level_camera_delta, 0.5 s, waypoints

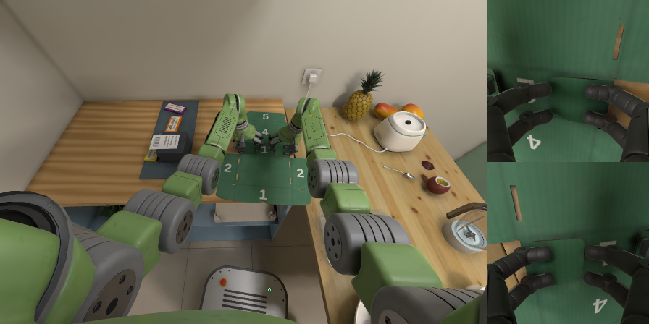R 161 709 545, -27 96 3, -96 -27 8, 36, tips 18 -25 130, 18 27 130, -18 27 130, -18 -26 130. L 32 709 556, 27 96 -2, -96 27 7, 36, tips 18 26 130, 18 -26 131, -18 -26 131, -18 28 130. Base. Head 8 56. Camera 719, 0 83 56, 100 0 0

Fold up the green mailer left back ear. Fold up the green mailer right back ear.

R520460500500500501506t500496502i500502500m500502500r500495502 L480460500499500499504t500503501i500498500m500498500r500501502 B500500500
